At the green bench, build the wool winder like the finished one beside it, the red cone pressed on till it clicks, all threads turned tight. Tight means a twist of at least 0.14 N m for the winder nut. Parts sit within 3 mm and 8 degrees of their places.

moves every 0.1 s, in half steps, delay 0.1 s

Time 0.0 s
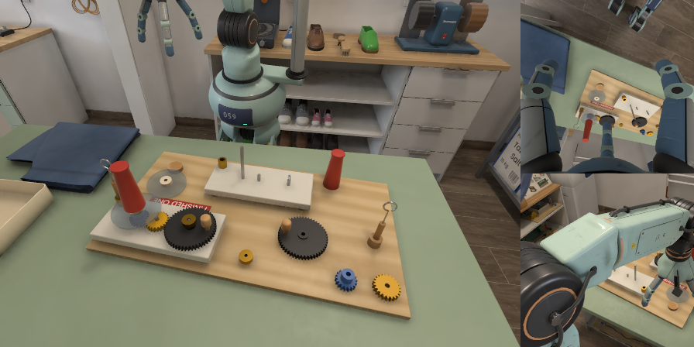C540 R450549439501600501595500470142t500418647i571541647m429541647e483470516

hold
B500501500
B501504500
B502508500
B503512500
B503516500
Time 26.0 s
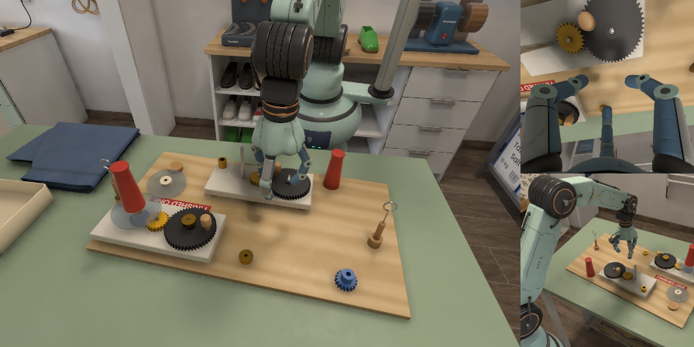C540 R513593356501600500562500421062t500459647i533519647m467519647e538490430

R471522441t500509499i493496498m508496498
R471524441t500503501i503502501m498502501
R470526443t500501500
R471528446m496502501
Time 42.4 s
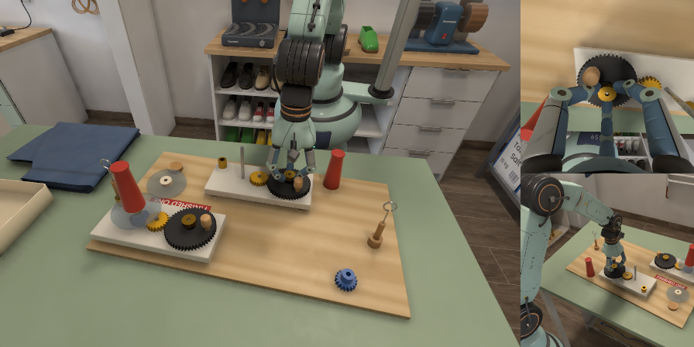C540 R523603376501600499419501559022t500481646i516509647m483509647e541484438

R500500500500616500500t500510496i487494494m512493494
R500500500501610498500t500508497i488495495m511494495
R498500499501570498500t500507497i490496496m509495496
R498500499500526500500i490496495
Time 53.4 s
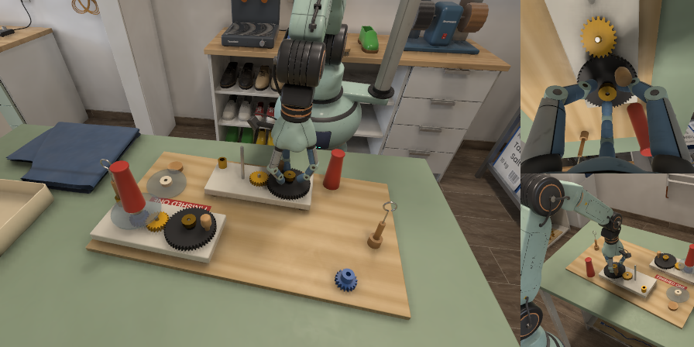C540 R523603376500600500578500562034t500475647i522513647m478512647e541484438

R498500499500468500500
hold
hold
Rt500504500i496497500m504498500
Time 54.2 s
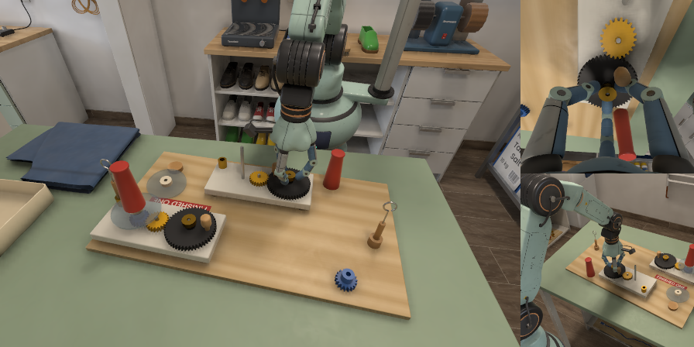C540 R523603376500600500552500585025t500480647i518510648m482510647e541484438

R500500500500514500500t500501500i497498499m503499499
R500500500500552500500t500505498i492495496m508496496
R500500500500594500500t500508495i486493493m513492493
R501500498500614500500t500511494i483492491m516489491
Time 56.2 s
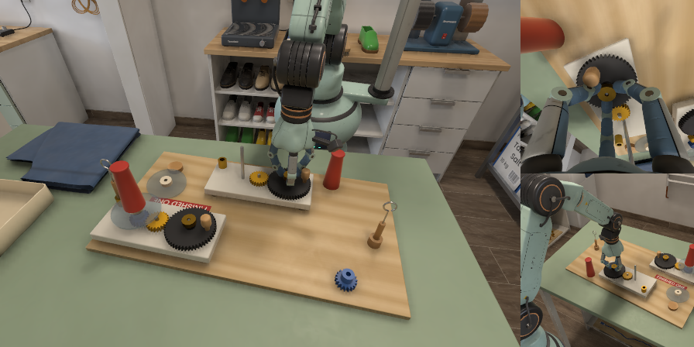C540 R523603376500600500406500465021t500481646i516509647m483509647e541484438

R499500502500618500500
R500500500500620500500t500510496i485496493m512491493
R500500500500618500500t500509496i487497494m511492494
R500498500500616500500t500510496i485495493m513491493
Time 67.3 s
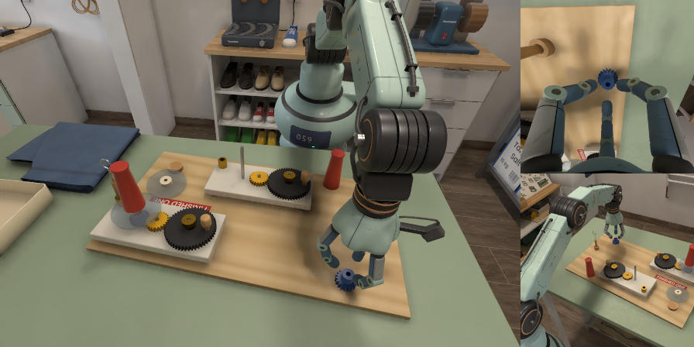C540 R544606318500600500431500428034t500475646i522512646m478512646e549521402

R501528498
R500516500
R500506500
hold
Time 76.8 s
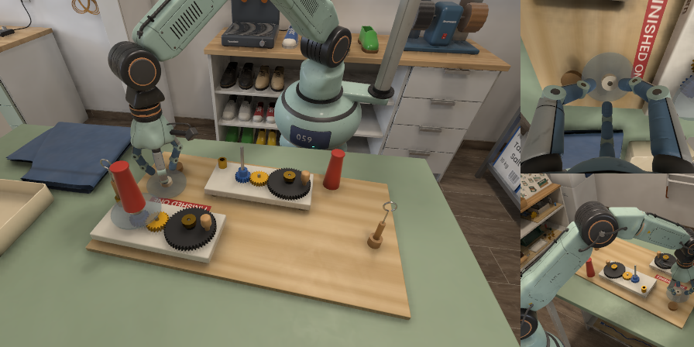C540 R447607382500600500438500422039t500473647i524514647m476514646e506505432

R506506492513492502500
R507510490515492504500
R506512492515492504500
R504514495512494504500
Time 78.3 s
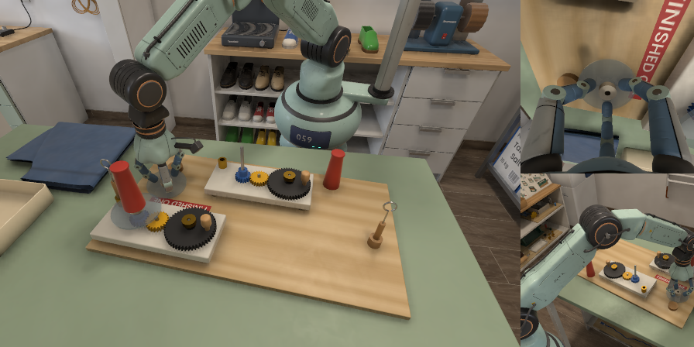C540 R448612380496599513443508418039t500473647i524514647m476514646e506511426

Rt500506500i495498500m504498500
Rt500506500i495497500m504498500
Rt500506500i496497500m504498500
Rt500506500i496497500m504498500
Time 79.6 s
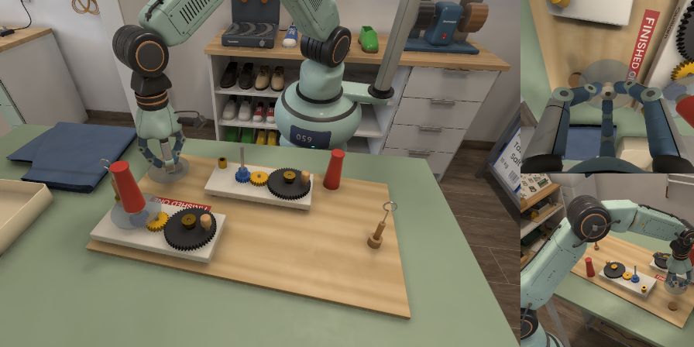C540 R454598381500600500444500417021t500483646i516510646m483510646e512499434

R583442502501496498500
R585450503
R589454504
R592460504501498498500
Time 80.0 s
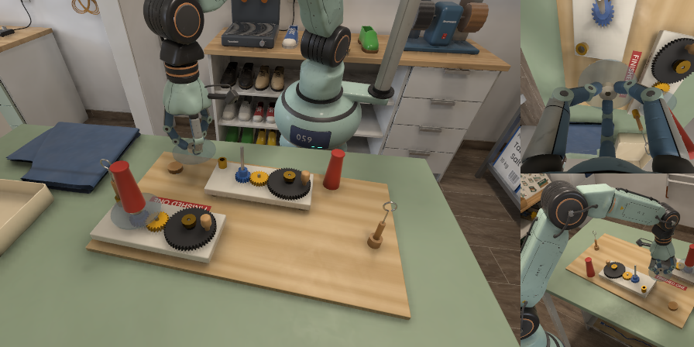C540 R472585381499600500446500416021t500483646i516510646m483510646e524488440

R589470501
R576486502500498497500
R562502501500496497500
R537516500
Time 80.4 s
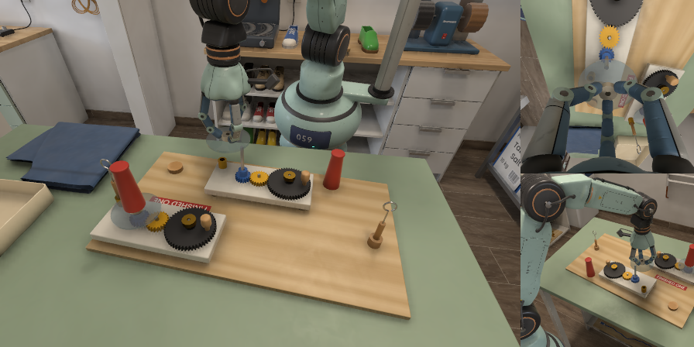C540 R490579381500600500447500415021t500483646i516510646m483510646e535481446

R516520499
R504514501
hold
hold
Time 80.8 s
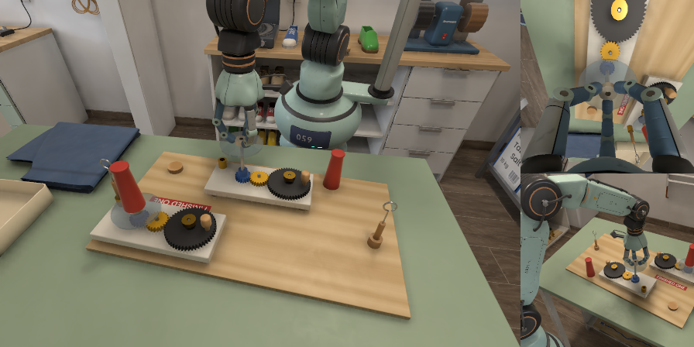C540 R496582382500600500448501415021t500483646i516510646m483510646e536480446

R500500500
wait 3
R500502500
R500506500
R500508500
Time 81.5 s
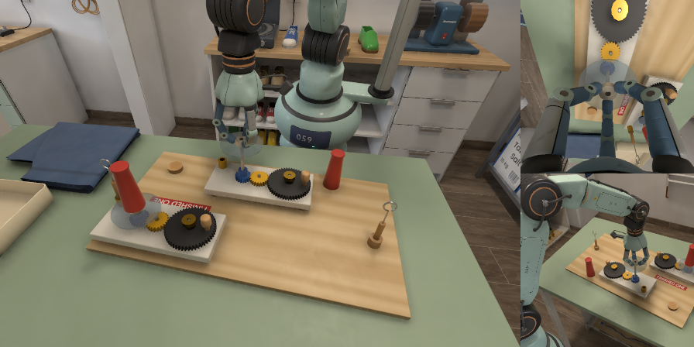C540 R496583382501600500448501415021t500483646i516510646m483510646e536480446

R500510500
R500510500
R500512500
R500508500
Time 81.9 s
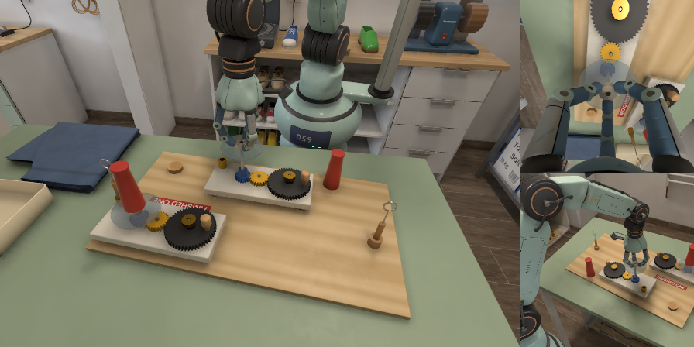C540 R496585382501600500448501415021t500483646i516510646m483510646e536481445

R500504500
hold
hold
hold
R500514500
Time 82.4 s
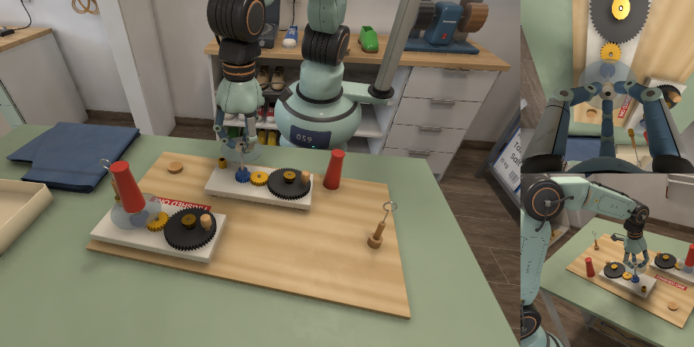C540 R496586382501600500448501415021t500483646i516510646m483510646e536481445

R500530500
R500546500
R500552500
R500548500t500514493i482488489m517488489
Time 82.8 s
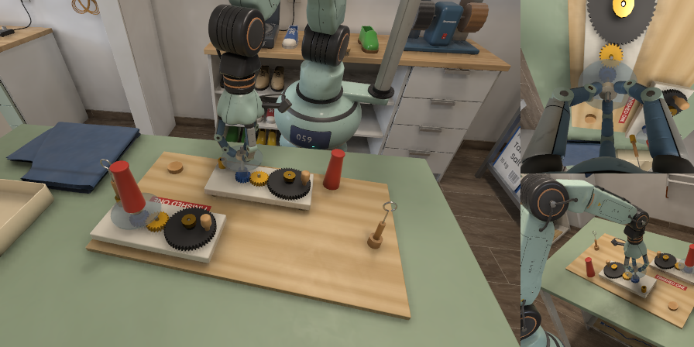C540 R496592382501600500448501415021t500483646i516510646m483510646e534483443

R500536500
R500522500
R500510500
R502504501m517490491
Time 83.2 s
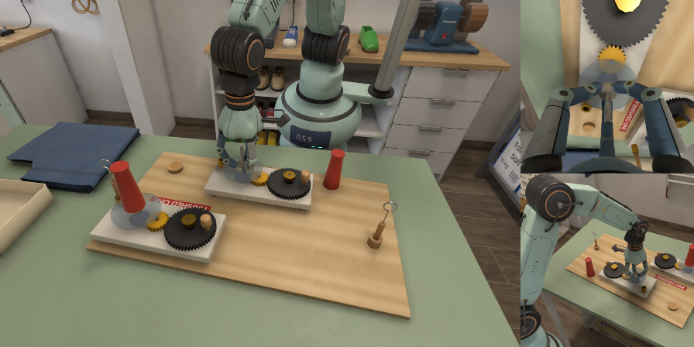C540 R496600382501600500448501415021t500483646i517510646m483509645e532485439

hold
hold
R500500500
hold
hold
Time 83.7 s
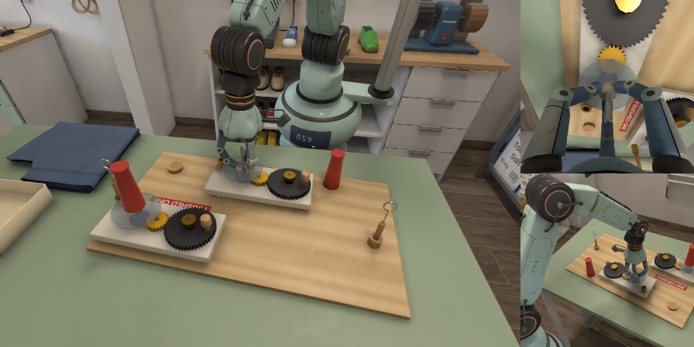C540 R496600382501600500448500415022t500482646i517510646m483510646e532485439

hold
R500500500
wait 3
R500502500t500510496i487492494m512492494
R500504500t500503499i496497499m504498499
Rt500499500i501501500m499501500
R500500500t500497500i503502500m497502500
R500486500t500493500i504503500m496502500
R500464500t500492500i505503500m494503500
R503438500499498502500t500494500i503501500m497501500
R509424494499496502500t500498500
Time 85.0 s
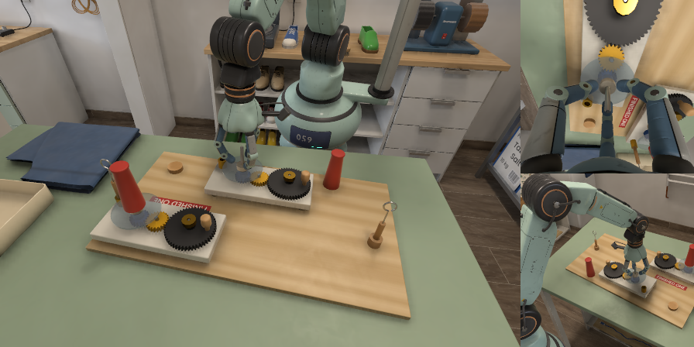C540 R496596382501600500448500415032t500476647i521512646m479512646e533484441

R532426481502492501500
R554436468503486500500
R575452453501482498500
R587468447500478500500
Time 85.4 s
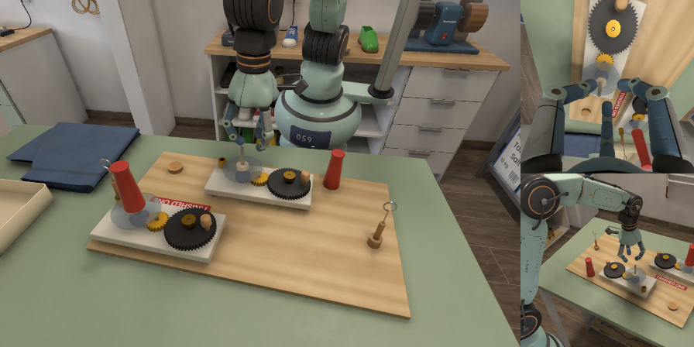C540 R504579377500600500455500411036t500474646i522513646m477513646e539480446

R595478443500476500500
R596486444498476499500
R596494444500476497500
R595500443500476497500
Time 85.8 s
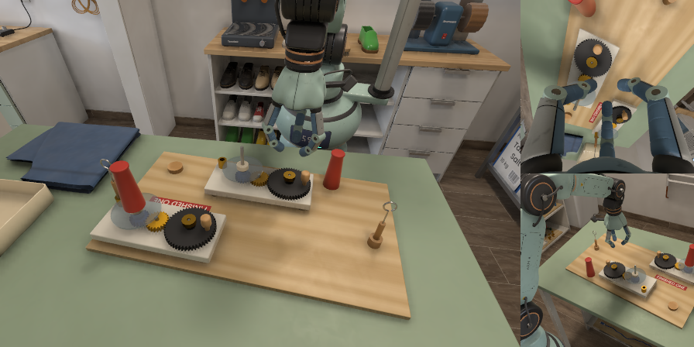C540 R524575364499600500472500404036t500474646i522513646m477513646e544481443

R596504442498476499500
R597506443500476500500
R596510444500476500500
R593514445500478497500
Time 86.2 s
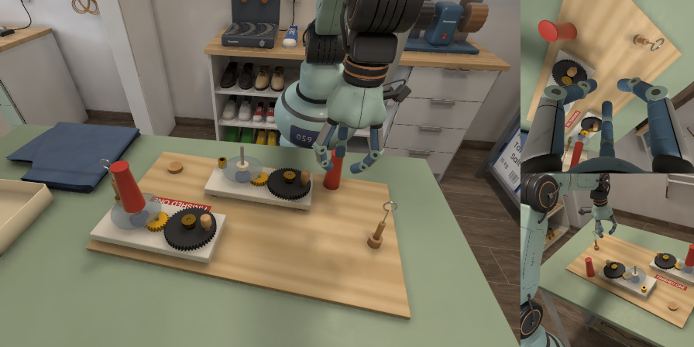C540 R545576352499600501489501401036t500474646i522513646m477513646e549485434

R585516449500478497500
R573518459498480499500
R549520471498486499500
R528518483498492499500
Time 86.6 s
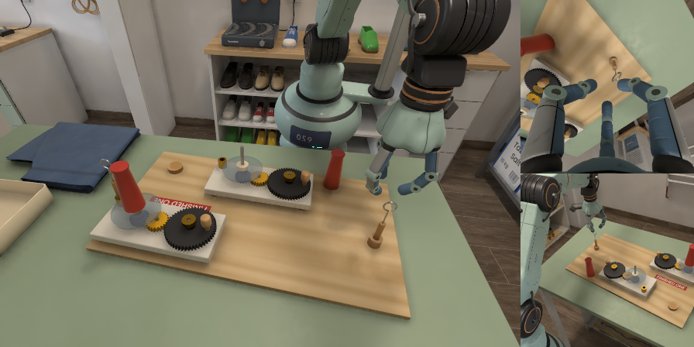C540 R562579341500600501505501400036t500474646i522513646m477513646e555492425

R512512491498496499500
hold
hold
R499500502500500500500
hold
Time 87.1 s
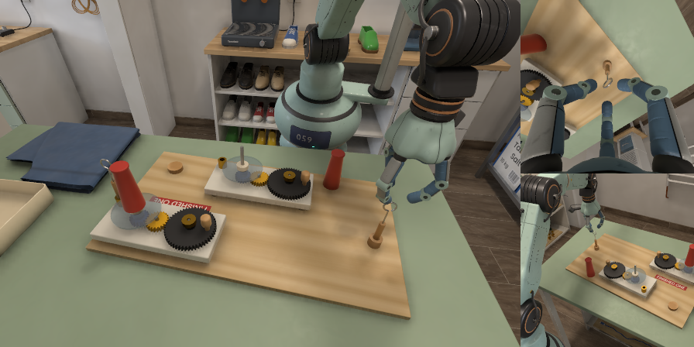C540 R564581340500600500507500400036t500474646i522513646m477513646e556494422

hold
R498512499
R498528499
R498548499
R500562500
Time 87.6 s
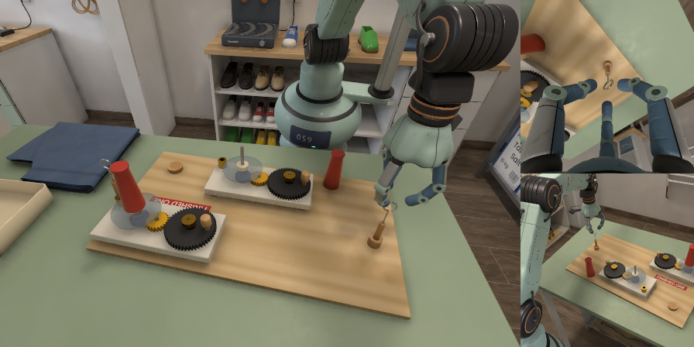C540 R564584340500600500507500400036t500474646i522513646m477513646e556495421

R500568500
R500564500
R500552500
R500536500
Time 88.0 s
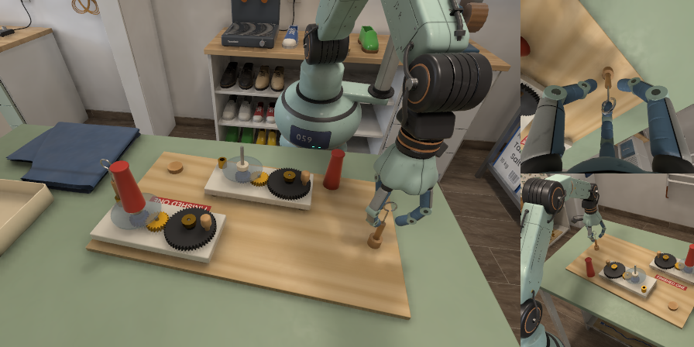C540 R564598340500600500507500400036t500474646i522513646m477513646e556499417

R500520500
R500506500
hold
hold
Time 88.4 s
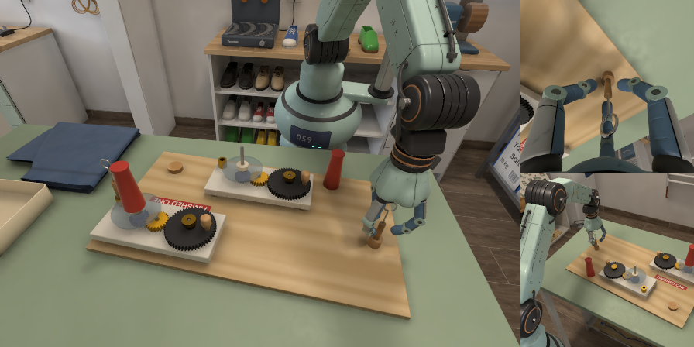C540 R564603340500600500507500400036t500474646i522513646m477513646e556501416

hold
R501500498t500505500i496498500m503498500
R501502498
Rt500505500i496498500m503498500
Rt500505500i496498500m504498500
Rt500505500i496498500
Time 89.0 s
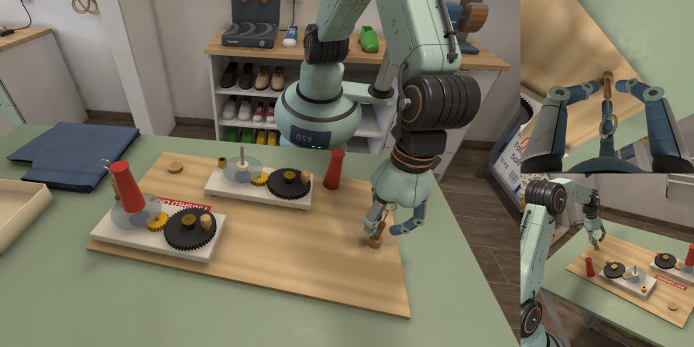C540 R564603339500600500507500400028t500479646i519511646m480511646e557501415

Rt500505500i496498500m504498500
Rt500505500i496498500m504498500
Rt500505500i496498500
Rt500505500i496497500m504498500
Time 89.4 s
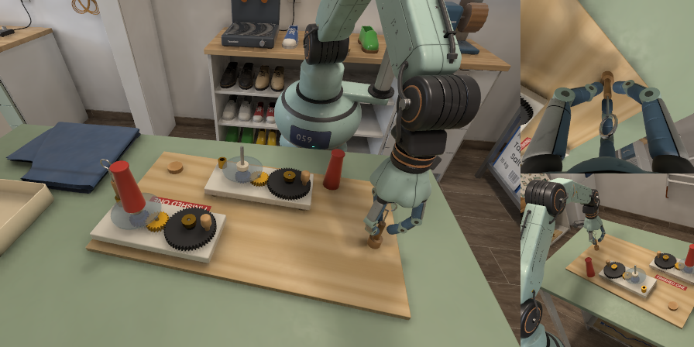C540 R564603339500600500507500400018t500485647i515509647m484509646e557501415

Rt500505500i496497500m504498500
Rt500505500i496497500
Rt500503500i497499500m504498500
Rt500505497i492496496m507496497
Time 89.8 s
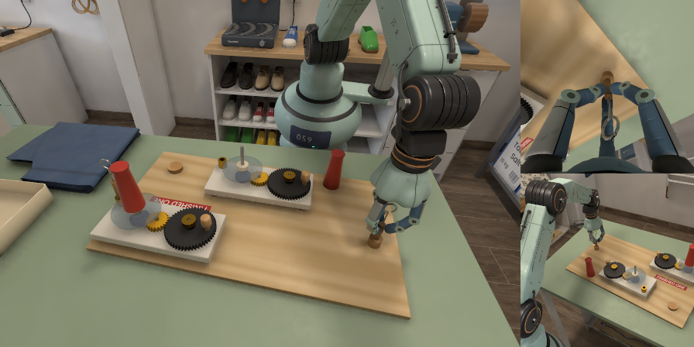C540 R564603339500600500507500400009t500490647i511506647m487507647e557501416

R500498500t500511493i485492490m514492491
R500484500t500515490i479488485m520488486
R500464500i480489486m519489487
R491442506i481489487
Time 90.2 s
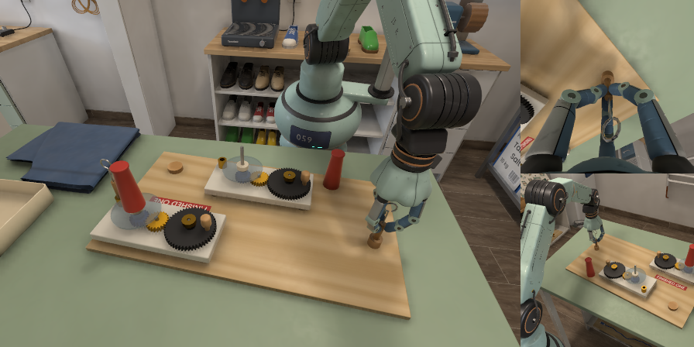C540 R564603339500600500507500400006t500492646i510506646m488507646e556500416

R479426514t500513492
R458426526
R440432537
R427440545
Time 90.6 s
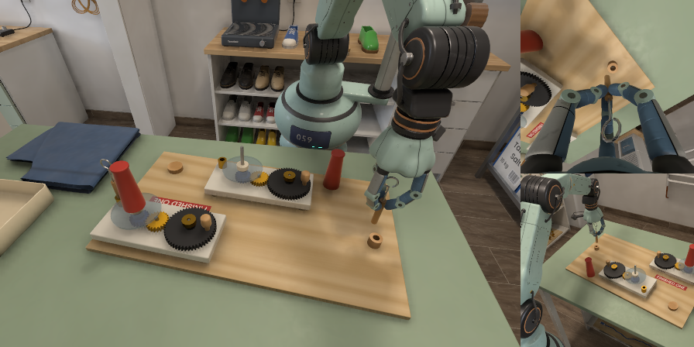C540 R559588343500600500507500400005t500492645i509505646m488506646e554493423

R421448549
R417456551
R416462552
R415466554
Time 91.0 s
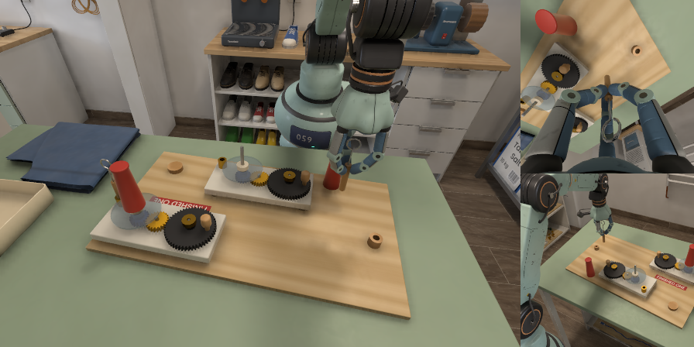C540 R543576353501600500507500400005t500492645i509505646m488506646e549485435

R415472554m520491487
R413476553
R411480556
R411486556
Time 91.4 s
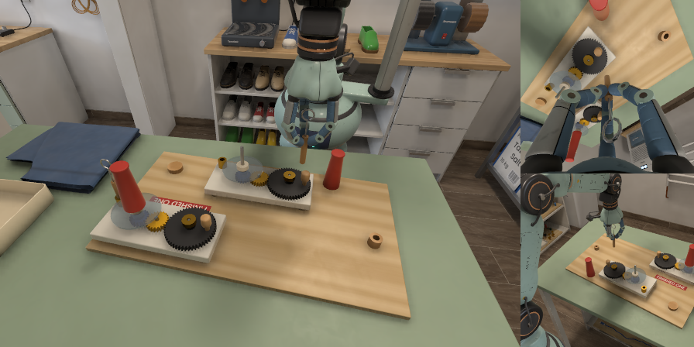C540 R527570364501600499507499400005t500492645i510505646m488506646e545480445

R411490556
R411498556
R411506556
R413516557
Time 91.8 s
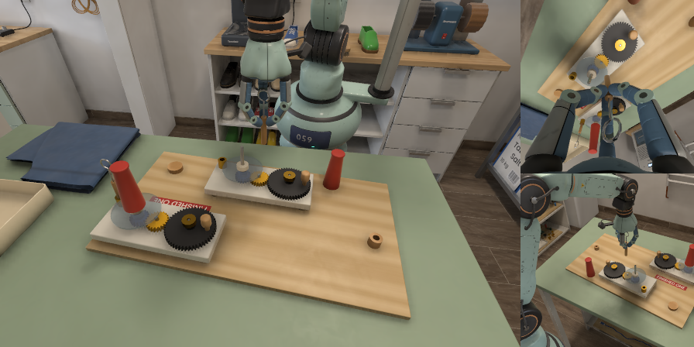C540 R505568378501600499507499400005t500492645i510505646m489506646e542477451

R416528552
R427544545
R441560539
R461570526502502504500
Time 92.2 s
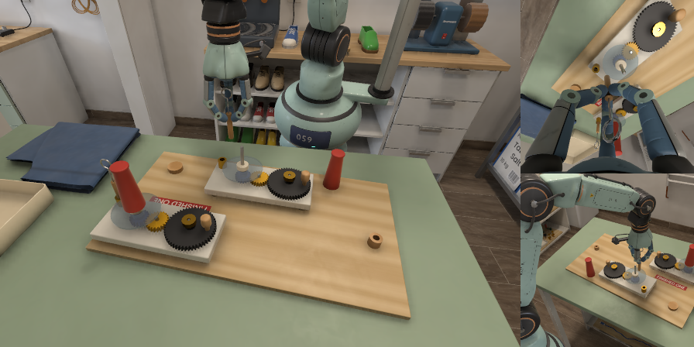C540 R489572388501600499507499400005t500492645i510505646m489506646e537478452

R480570513
R493554502
R499538502
R502518501
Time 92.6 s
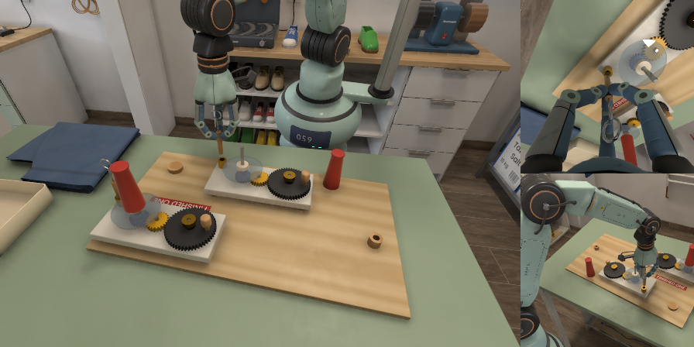C540 R482588393500600500506500400005t500492645i510505646m489506646e532481448

hold
hold
Rt500512493i481490487
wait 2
R500502500496494499500
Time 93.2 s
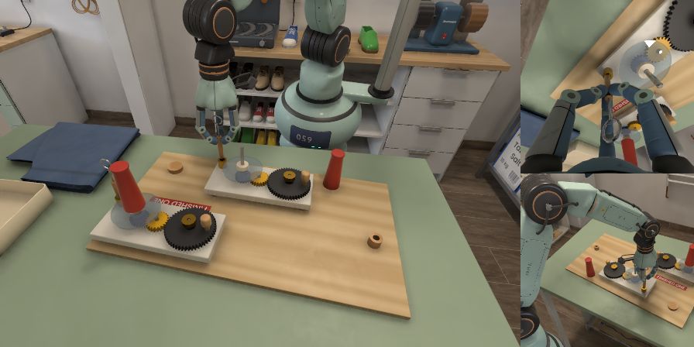C540 R482590393500600500506500400005t500492645i510505646m489506646e531481447

R502504504490484500500
R502506507489484502500
R502508504
R501510498
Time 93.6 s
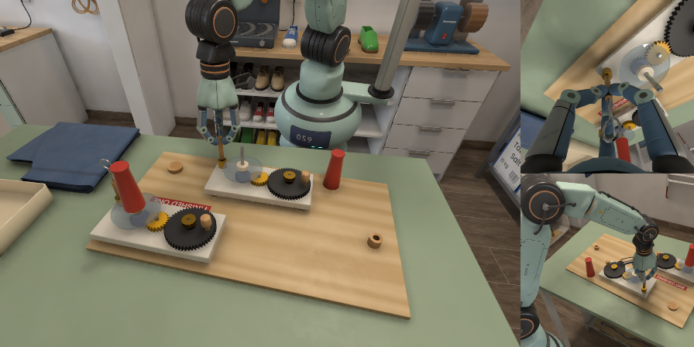C540 R482591393500600496514496401005t500492645i510505646m489506646e532480449

R501512498
R500512500
R500512500
R500512500
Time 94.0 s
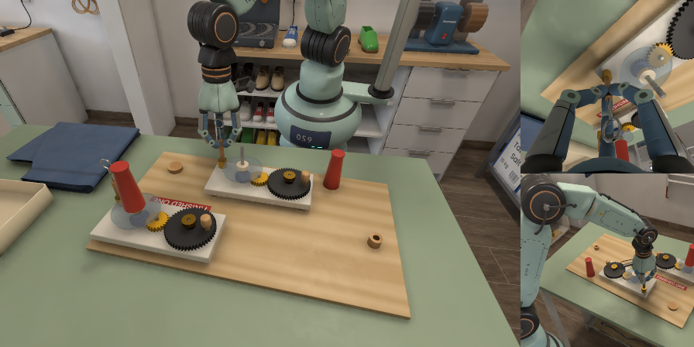C540 R483593393499600494515494401005t500492645i510505646m489506646e532481448

R500512500500498500500
R500510500
R500510500i481491487m521490486
hold
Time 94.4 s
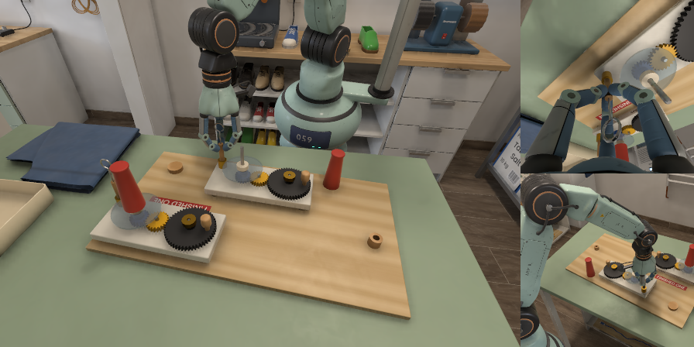C540 R483596393499600494516494401005t500492645i510505646m489506646e531482447

R500502500
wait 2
Rt500506497i490495494m511495494
Rt500499500i499500500m501500500
Rt500498500i502501500m498501500
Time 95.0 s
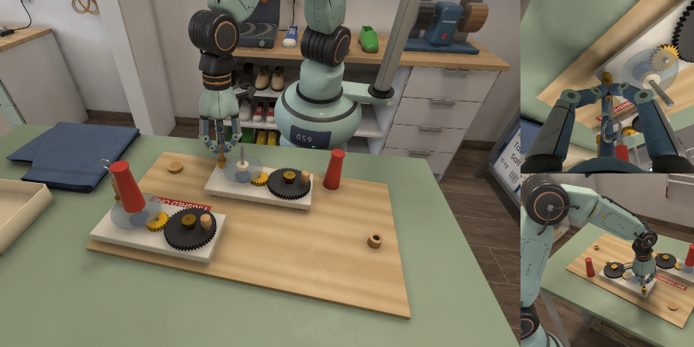C540 R483597393499600494516494401006t500492645i510505646m488506646e530482447

Rt500496500i503502500m497502500
Rt500488500i509505500m491505500
R500498500t500480501i516510500m483510500
R500484500i513508500m489507500
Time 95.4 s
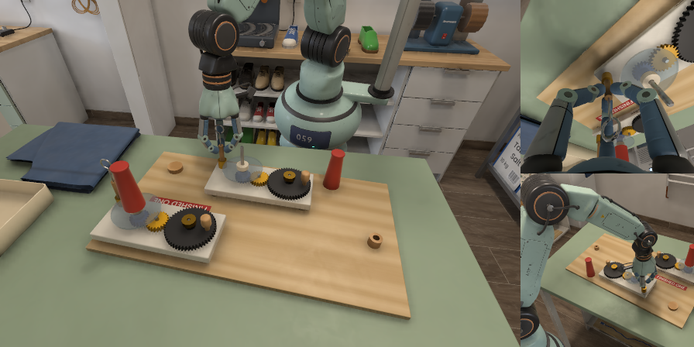C540 R483597393499600494516494401012t500488646i512507646m486508646e530482447

R500464500
R500440500t500497500m499501500
R500424500
R500422500503500500500
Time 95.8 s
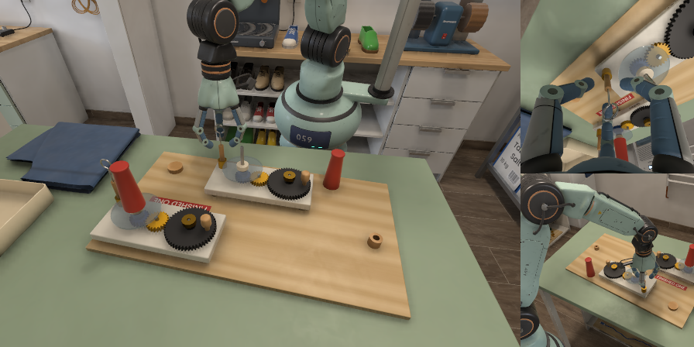C540 R483589393499600494516494401045t500470647i526515646m474515646e533480450

R504430498
R521450496506498499500
R544466495508496499500
R570482490508496499500
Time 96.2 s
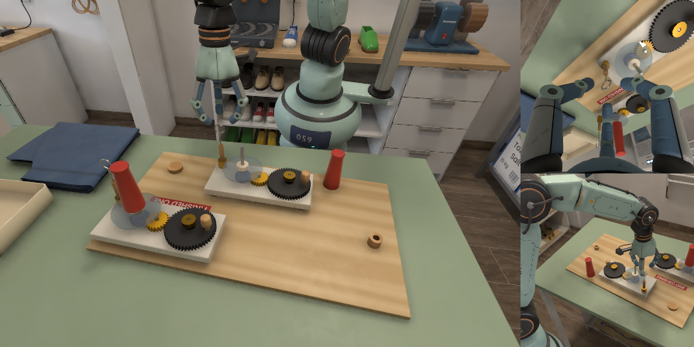C540 R483576393499600495516495401045t500470647i526515646m474515646e537477454

R590496487504496498500
R598504488500494500500
R600510490500494500500
R601514488500494497500
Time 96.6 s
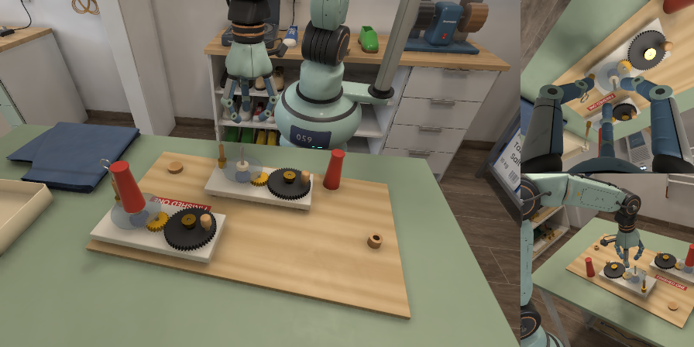C540 R502573391499600500520500402045t500470647i526515646m474515646e544474458

R601518488500494497500
R601522488498494499500
R598524488498494499500
R597526490500494497500
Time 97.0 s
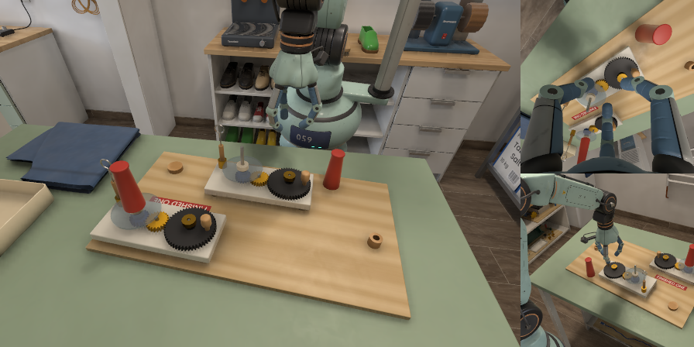C540 R521576389499600500524500403045t500470647i526515646m474515646e548473461

R596528489501494498500
R583530489501494498500
R569528491500494497500
R546526495
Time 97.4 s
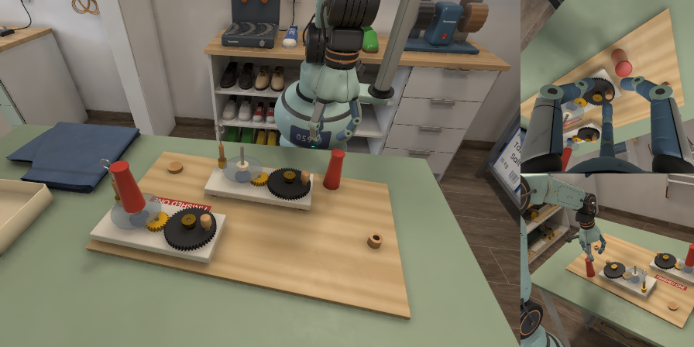C540 R544583386499600500529500404045t500470647i526515646m474515646e550474458

R524520498498498499500
R508512499
R503504500501500498500
hold
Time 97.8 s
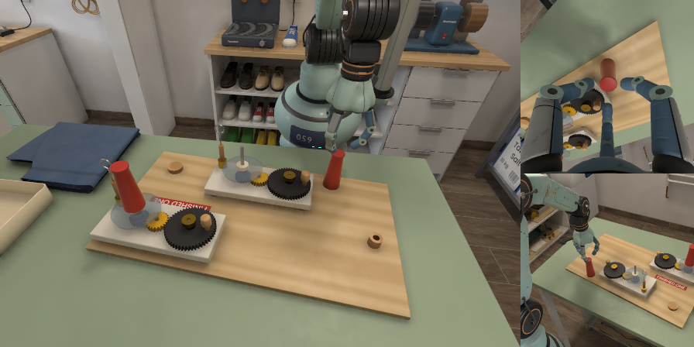C540 R550587385499600499531500405045t500470647i526515646m474515646e551474456

hold
hold
R500516500t500496500i504502500m496502500
R501538498
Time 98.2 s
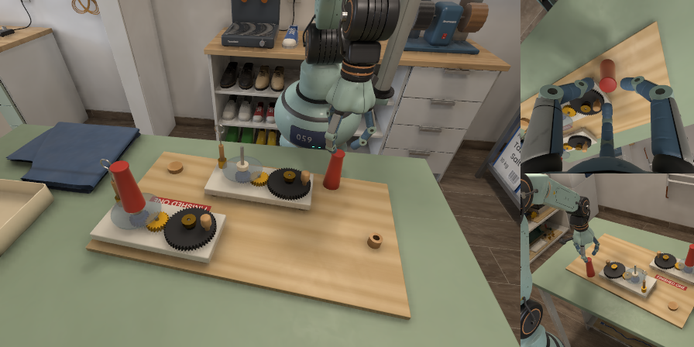C540 R551587385500600500531500405045t500470647i526515646m474515646e551475455

R501560498m497502500
R500578500
R500586500
R502584501
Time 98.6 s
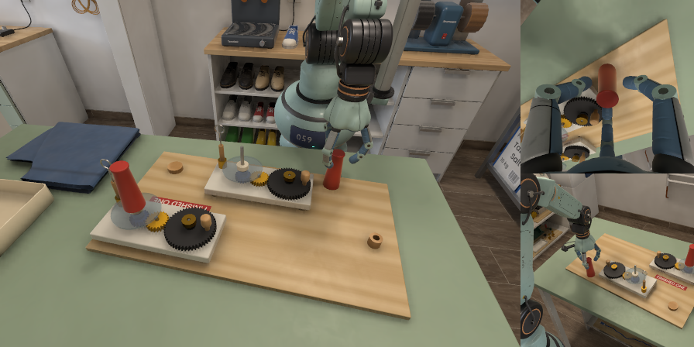C540 R551599385500600500531500405053t500466647i530517646m470517646e551478448

R500566500
R500544500
R499524502
hold
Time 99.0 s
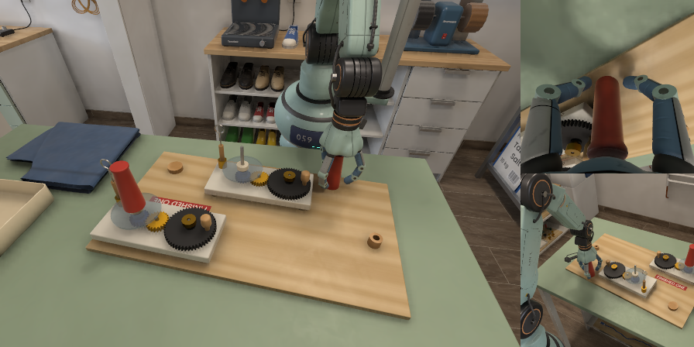C540 R551613385500600500531500405053t500466647i530517646m470517646e550483438

R500500500
hold
hold
Rt500505500i496498500m504498500
R500500497500498500500
